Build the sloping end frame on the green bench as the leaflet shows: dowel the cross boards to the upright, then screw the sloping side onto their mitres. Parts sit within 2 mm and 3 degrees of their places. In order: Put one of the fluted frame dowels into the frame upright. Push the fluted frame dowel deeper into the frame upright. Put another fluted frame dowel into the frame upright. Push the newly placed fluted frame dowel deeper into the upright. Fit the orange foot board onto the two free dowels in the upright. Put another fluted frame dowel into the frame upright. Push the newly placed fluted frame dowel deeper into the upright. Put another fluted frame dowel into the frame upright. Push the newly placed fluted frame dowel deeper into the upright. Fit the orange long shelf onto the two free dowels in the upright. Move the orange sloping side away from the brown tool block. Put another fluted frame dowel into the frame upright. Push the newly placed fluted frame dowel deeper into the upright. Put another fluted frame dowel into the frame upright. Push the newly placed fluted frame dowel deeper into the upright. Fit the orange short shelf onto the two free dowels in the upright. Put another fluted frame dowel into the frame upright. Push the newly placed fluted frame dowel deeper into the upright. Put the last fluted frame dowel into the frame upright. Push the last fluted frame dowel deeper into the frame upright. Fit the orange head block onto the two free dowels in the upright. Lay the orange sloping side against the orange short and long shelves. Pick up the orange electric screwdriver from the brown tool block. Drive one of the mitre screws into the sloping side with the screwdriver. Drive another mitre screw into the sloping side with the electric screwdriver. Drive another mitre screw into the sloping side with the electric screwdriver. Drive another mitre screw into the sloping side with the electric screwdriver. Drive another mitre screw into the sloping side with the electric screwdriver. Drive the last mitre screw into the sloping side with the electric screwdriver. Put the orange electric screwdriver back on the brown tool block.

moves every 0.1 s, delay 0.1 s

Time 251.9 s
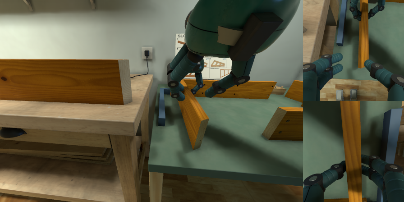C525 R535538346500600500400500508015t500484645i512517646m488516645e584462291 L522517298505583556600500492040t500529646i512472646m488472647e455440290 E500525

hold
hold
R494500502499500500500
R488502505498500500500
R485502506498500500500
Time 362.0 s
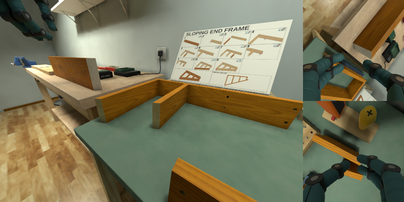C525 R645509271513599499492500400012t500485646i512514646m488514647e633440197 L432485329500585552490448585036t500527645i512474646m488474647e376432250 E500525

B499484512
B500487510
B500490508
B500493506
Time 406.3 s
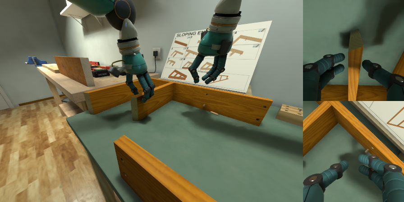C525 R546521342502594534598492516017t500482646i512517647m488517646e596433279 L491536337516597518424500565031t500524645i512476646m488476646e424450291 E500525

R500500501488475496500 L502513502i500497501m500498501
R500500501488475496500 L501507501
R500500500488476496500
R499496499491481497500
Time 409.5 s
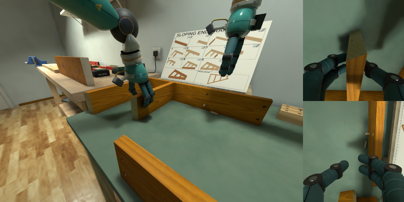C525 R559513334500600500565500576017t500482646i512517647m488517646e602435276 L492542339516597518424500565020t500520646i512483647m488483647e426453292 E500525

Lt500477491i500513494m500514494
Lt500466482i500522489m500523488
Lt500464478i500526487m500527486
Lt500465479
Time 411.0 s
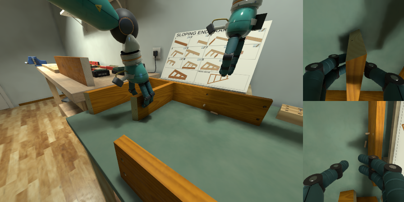C525 R560513334500600500565500576017t500482646i512517647m488517646e603435275 L492542339516597518424500565016t500517645i512485646m488485646e426453292 E500525

L498499497
L496499494
L492499491
L489499488
L488499487
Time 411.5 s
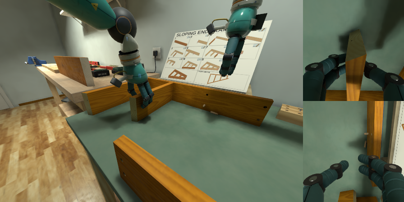C525 R560513334500600500565500576017t500482646i512517647m488517646e602435275 L491542337516597519424500565016t500517645i512485646m488485646e424453292 E500525

L487499487
L488499487
L488499487
L489500488
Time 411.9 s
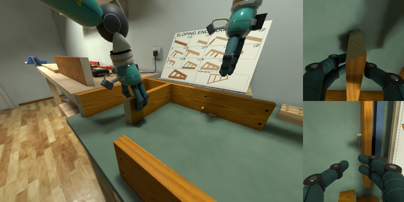C525 R560513334500600500565500576017t500482646i512517647m488517646e602435275 L487542332516597519424500565016t500517645i512485646m488485646e419451290 E500525

L490500489
L491499491
L492499492
L493499493
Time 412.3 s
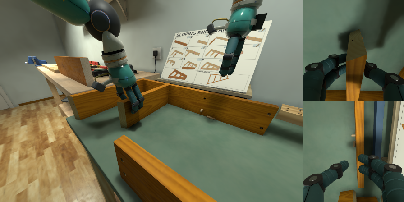C525 R560513334500600500565500576017t500482646i512517647m488517646e602435275 L484542328516597519424500565016t500517645i512485646m488485646e415449289 E500525

L494499495
L495500496
L496500497
L496499497
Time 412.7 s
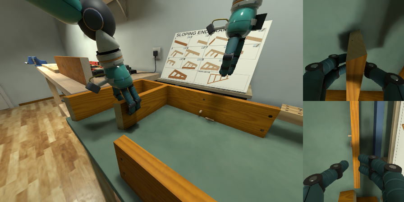C525 R560513334500600500565500576017t500482646i512517647m488517646e602435275 L482542326516597519424500565016t500517645i512485646m488485646e413449288 E500525

hold
L497500498
hold
hold
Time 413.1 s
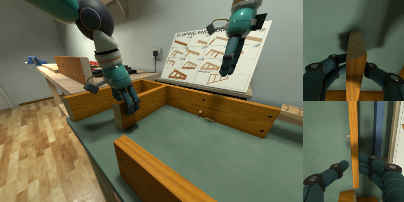C525 R560513334500600500565500576017t500482646i512517647m488517646e602435275 L481542325516597519424500565016t500517645i512485646m488485646e412449287 E500525

hold
L501499503
L505499507
L510499514
L515499519m500528485
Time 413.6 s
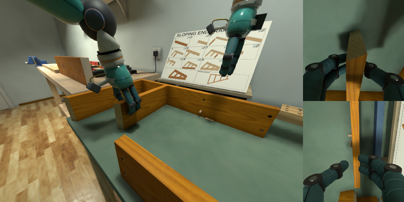C525 R560513334500600500565500576017t500482646i512517647m488517646e603435276 L482542327516597518424500565016t500517645i512485646m488485646e414449288 E500525

L517499520e520503507
L516499521
L514499519
L512499517
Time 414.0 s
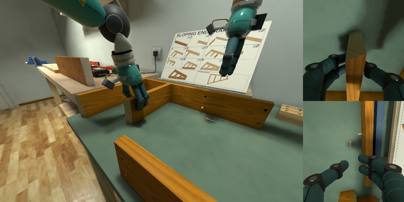C525 R560513334500600500565500576017t500482646i512517647m488517646e603435275 L488542334515597518424500565015t500517645i512485646m488485646e421451291 E500525

L511499514
L509499513
L507499511
L505499509
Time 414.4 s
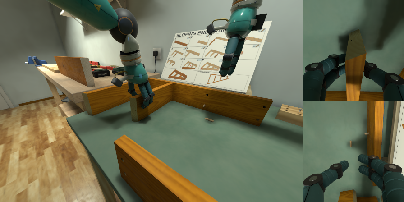C525 R560513334500600500565500576017t500482646i512517647m488517646e603435275 L492542338516597518424500565015t500517645i512485646m488485646e425453292 E500525

hold
R500500500
hold
hold
L501500501
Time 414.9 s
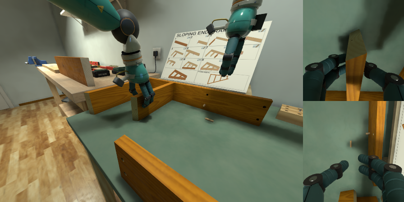C525 R559513334500600500565500576017t500482646i512517647m488517646e603435275 L492542339515597518424500565015t500517645i512485646m488485646e426454293 E500525

L500500500t500474487i500520491m500522490
L500500499t500491497i500507498m500508498
Lt500501500i500499500m500499500
Lt500502500i500498500m500498500
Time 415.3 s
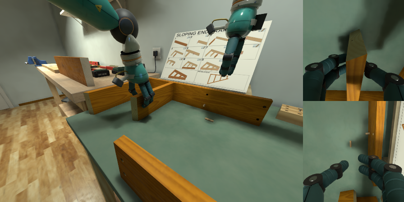C525 R559513334500600500565500576017t500482646i512517647m488517646e602435275 L492542338516597518424500565017t500518645i512484646m488485647e426453292 E500525

Lt500502500i500497500m500497500
Lt500503500i500496500m500496500
Lt500507500i500492500m500491500
Lt500507500
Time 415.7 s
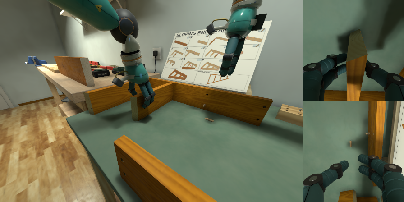C525 R559513334500600500565500576017t500482646i512517647m488517646e602435275 L492542338516597518424500565024t500522645i512481646m488481647e426453292 E500525

Lt500504500
hold
hold
hold
L498490498
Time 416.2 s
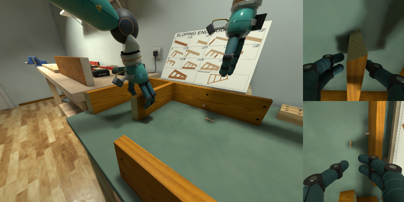C525 R559513334500600500565500576017t500482646i512517647m488517646e602435275 L492542338516597518424500565036t500527645i512475646m488474647e426453292 E500525

L496478496
L493464492
L490458487
L483457485500497500500
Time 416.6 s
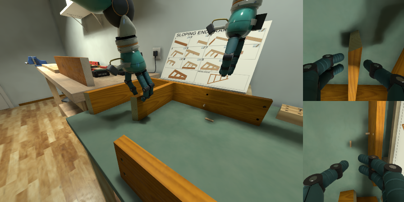C525 R559513334500600500565500576017t500482646i512517647m488517646e602435275 L490531336516597519424500565036t500527645i512475646m488474647e422448291 E500525

L475462484501494500500
L467466489502489499500e469474478
L462468496504485498500
L460469499504482498500
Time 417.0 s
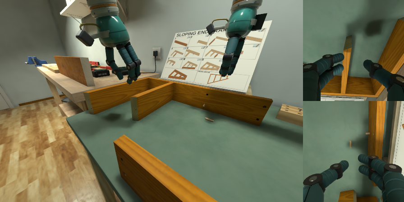C525 R559513334500600500565500576017t500482646i512517647m488517646e603435275 L478514331514596524417499555036t500527645i512475646m488474647e411436283 E500525

L459469500504482498500
L459470500504482499500
L459471499505483499500
L459471499505484498500e475489470
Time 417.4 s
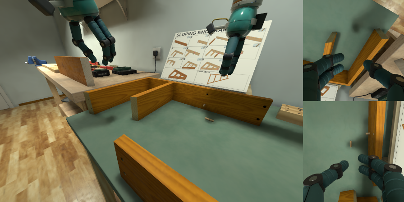C525 R559513334500600500565500576017t500482646i512517647m488517646e603435275 L461501331509594533405498531036t500527645i512475646m488474647e397430271 E500525

L457472499505484498500e476492470
L458473499505485498500
L458478499505486499500
L464485500504489499500
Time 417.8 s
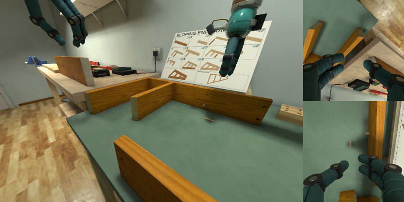C525 R559513334500600500565500576017t500482646i512517647m488517646e602435275 L442490330504591542400500509036t500527645i512475646m488474647e386427258 E500525

L473495500502492499500
L485500500501496500500
hold
hold
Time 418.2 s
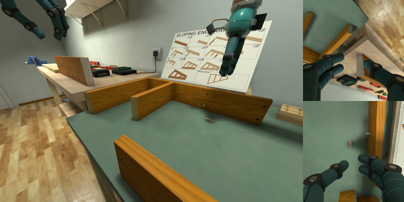C525 R559513334500600500565500576017t500482646i512517647m488517646e603435275 L432487330500589545400501499036t500527645i512475646m488474647e380429251 E500525

hold
Rt500497501i500503501m500503501
Rt500483504i500517504m500516504
Rt500466505i500537504m500533504
Rt500451500i500548500m500547500
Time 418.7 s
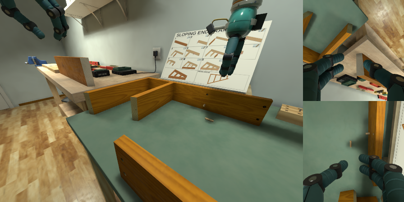C525 R559513334500600500565500576026t500478647i512521648m488521648e603435275 L433487330500589545400500499036t500527645i512475646m488474647e380429251 E500525

Rt500461496i500540496m500539497
Rt500475495i500526495m500528495
Rt500487496
hold
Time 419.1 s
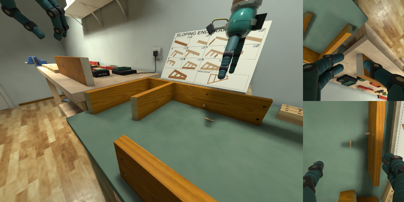C525 R559513334500600500565500576120t500431647i512569648m488567648e602435275 L433487330500589545400500499036t500527645i512475646m488474647e380429251 E500525

hold
Rt500499500m500501500
R499509499t500509500i500492500m500491500
R496524498t500513500i500488499m500488500e497506505
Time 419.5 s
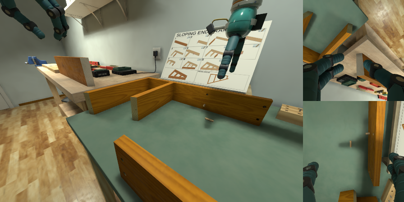C525 R559513334500600500565500576126t500424645i512574647m488574646e603435275 L433487330500589545400500499036t500527645i512475646m488474647e380429251 E500525

R496536497m500488500e496511508
R497539499500501500500t500509499i500490499m500489499e496514509
R499539499500503500500t500507500i500488500m500489500
R499539500t500506500i500487500m500488500
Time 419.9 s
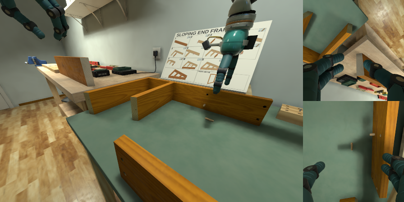C525 R558526333500600500565500576105t500438646i512560646m488560647e601439278 L433487330500589545400500499036t500527645i512475646m488474647e380429251 E500525

R499530500501502500500t500506500i500488500m500488499
R500515500t500507500i500488495m500488495
Rt500508500i500488490m500488490
Rt500508500i500486485m500486486
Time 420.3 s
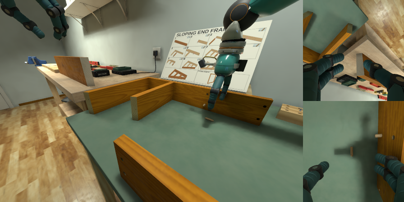C525 R558538333500600500567500574082t500446646i512545646m488545645e600444281 L433487330500589545400500499036t500527645i512475646m488474647e380429251 E500525

Rt500509497i500488488m500488488
R500500500t500509493i500489493m500489493
Rt500509490i500490498m500490498
Rt500513487i500488500m500488500
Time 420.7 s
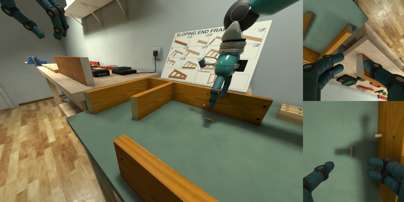C525 R558538333500600500567500574055t500457643i512529631m488529631e600444281 L433487330500589545400500499036t500527645i512475646m488474647e380429251 E500525

R500500500t500512490i500495500m500495500
R500501500t500509494i500495500m500495500
R500505500t500506498i500497500m500497500
R499511499t500505500
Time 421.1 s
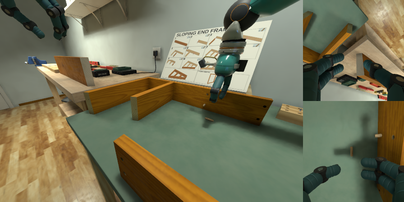C525 R558538333500600500567500574032t500471630i512520631m488520631e600444281 L433487330500589545400500499036t500527645i512475646m488474647e380429251 E500525

R499517499499501500500t500508500
R498520499
R498522499500501500500t500506500
R498521498t500500499i500498499m500499499
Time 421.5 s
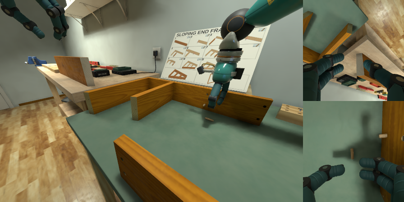C525 R557544332500600499568500573022t500478630i512517631m488517631e599448283 L433487330500589545400500499036t500527645i512475646m488474647e380429251 E500525

R499517499t500503498i500496498m500496498
R499511499t500501499i500499499m500499499
R499506499t500504498i500497499m500497499
Rt500501501i500502501m500502501
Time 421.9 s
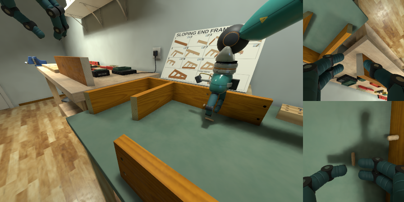C525 R557552332500600500568500573017t500481628i512515630m488515630e598452284 L433487330500589545400500499036t500527645i512475646m488474647e380429251 E500525

hold
hold
R500507501
R500513501500501500500e495505503
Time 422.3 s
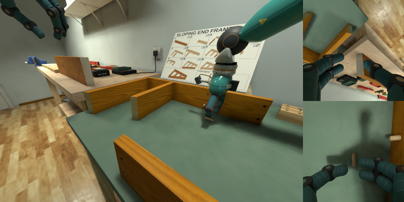C525 R557552332500600500568500573017t500482629i512516630m488516630e598452284 L433487330500589545400500499036t500527645i512475646m488474647e380429251 E500525

R500515501
R500511501
R501511499
R500507500
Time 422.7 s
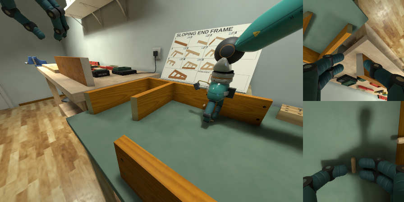C525 R557558332500600500569500572017t500482629i512517630m488517630e596455286 L433487330500589545400500499036t500527645i512475646m488474647e380429251 E500525

R500504500
hold
hold
R500500500t500505500i500496500m500496500
Ri500495500m500495500
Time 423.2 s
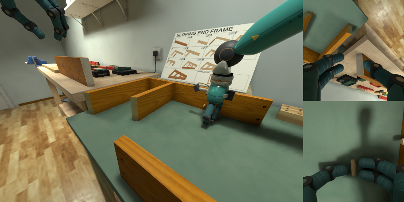C525 R557560332500600500569500572017t500482629i512517630m488517630e596457286 L433487330500589545400500499036t500527645i512475646m488474647e380429251 E500525

Rt500505500m500495500
Rt500504500i500495500m500495500
Ri500495500m500495500
Rt500503500i500495500m500495500
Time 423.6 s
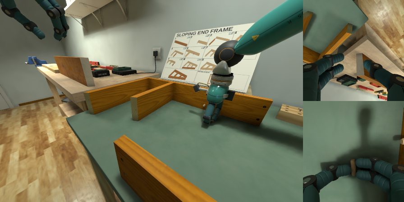C525 R557560332500600500569500572006t500488630i512511631m488511631e596457286 L433487330500589545400500499036t500527645i512475646m488474647e380429251 E500525

Rt500501500i500495500m500495500
Rt500501499i500500499m500499499
Rt500502497i500499498m500499498
Rt500503497
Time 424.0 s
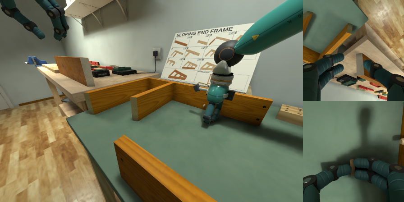C525 R557560332500600500569500572003t500488630i512509631m488508631e596457286 L433487330500589545400500499036t500527645i512475646m488474647e380429251 E500525

Rt500504498i500497499m500498499
hold
hold
R500499500m500497499
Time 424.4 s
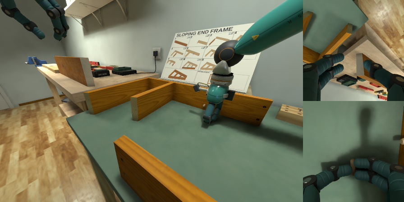C525 R557560332500600500569500572002t500489629i512508630m488509630e596457286 L433487330500589545400500499036t500527645i512475646m488474647e380429251 E500525

R500497500
R500493500
R500491500
R500491500
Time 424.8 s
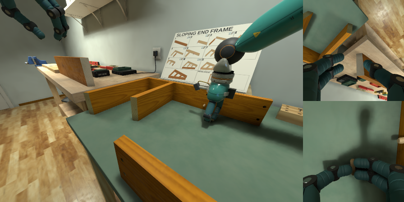C525 R557558332500600500569500572002t500489629i512508630m488508630e596456286 L433487330500589545400500499036t500527645i512475646m488474647e380429251 E500525

R500491500
R500490500
R500490500
R500491500
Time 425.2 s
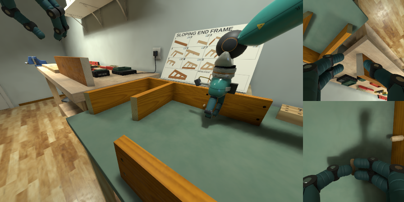C525 R557554332500600500569500572002t500489629i512508630m488508630e597453285 L433487330500589545400500499036t500527645i512475646m488474647e380429251 E500525

R500492500
R500495500
hold
hold
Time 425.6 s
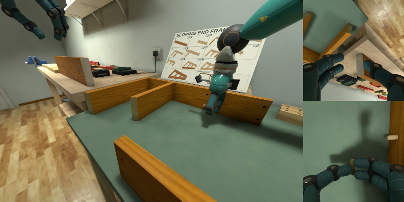C525 R557551332500600500569500572002t500489629i512508630m488508630e598452284 L433487330500589545400500499036t500527645i512475646m488474647e380429251 E500525

R496491496
R489483492500502500500
R474480492500507500500
R461481493500513500500e478485507
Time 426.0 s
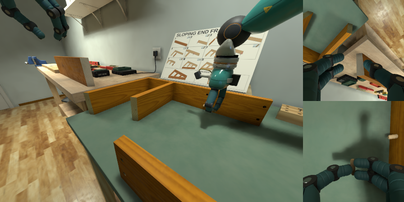C525 R553546330500600500571500571002t500489629i512508630m488508630e598449283 L433487330500589545400500499036t500527645i512475646m488474647e380429251 E500525

R454482495500516500500e471485510
R452483497500517500500e468487510
R452484497499518500500e466491510
R452481499500518501500e466490507
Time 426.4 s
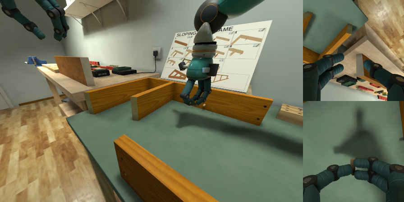C525 R534539328500600500586500552002t500489629i512508630m488508630e587443287 L433487330500589545400500499036t500527645i512475646m488474647e380429252 E500525

R453483499500515501500
R453484501500511500500
R452484504500506500500
R452484507500503500500
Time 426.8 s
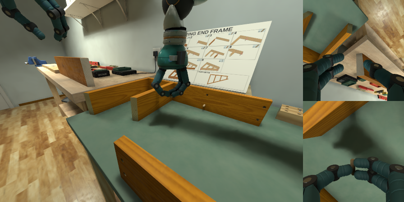C525 R513532328500600500594500534002t500489629i512508630m488508630e571440290 L433487330500589545400500499036t500527645i512475646m488474647e380429251 E500525

R452486508
R453489508500501500500
R462497507
R473503505
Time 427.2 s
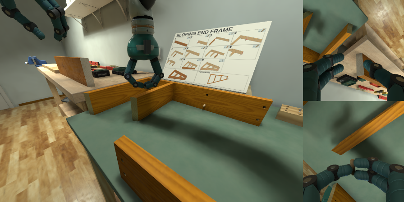C525 R493526331500600500595500531002t500489629i512508631m488508630e554443292 L433487330500589545400500499036t500527645i512475646m488474647e380429251 E500525

R486504503 L500500500
hold
hold
hold
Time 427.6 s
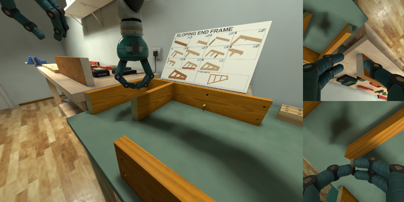C525 R488527332500600500595500531002t500489629i512508631m488508630e546446292 L432487330500589545400500499036t500527645i512475646m488474647e380429251 E500525

R501507500
R501513501e498503501
R501516500
R501514500501499500500
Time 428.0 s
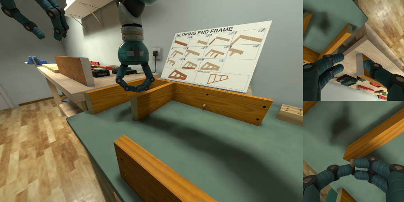C525 R488531332500600500595500531002t500489629i512508631m488508630e546446292 L432487330500589545400500499036t500527645i512475646m488474647e380428251 E500525

R501508500
hold
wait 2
R500501501
R500502502499501500500
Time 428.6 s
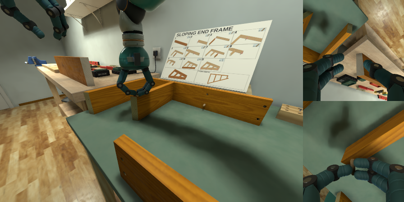C525 R488533332500600501595500532002t500489629i512508631m488508630e546448292 L432487330500589545400500499036t500527645i512475646m488474647e380429251 E500525

R500503501
R499503500t500502499m500498499
Rt500501500i500499500m500499500
R500501500t500499500i500501500m500501500
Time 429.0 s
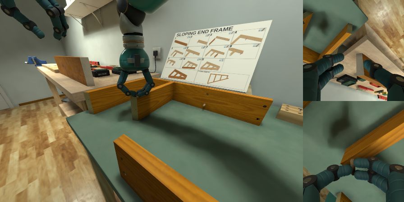C525 R488534333500600500595500531002t500489629i512508630m488508630e545449292 L432487330500589545400500499036t500527645i512475646m488474647e380429251 E500525

Rt500498500i500502500m500502500
Rt500496500i500504500m500504500
Rt500495500i500505500m500505500
Rt500494500i500507500m500507500
